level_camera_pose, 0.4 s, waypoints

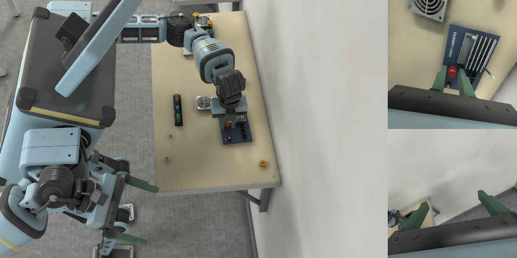R -129 930 422, 86 51 -9, -18 13 -98, 110. L 80 1239 885, -1 100 0, 99 1 10, 26. Base. Camera 1272, -2 82 57, 100 3 0
R468733355586551491482513402110 L520810471499600500599501510026 B500500500

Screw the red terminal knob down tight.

L520810471499600500599501510000
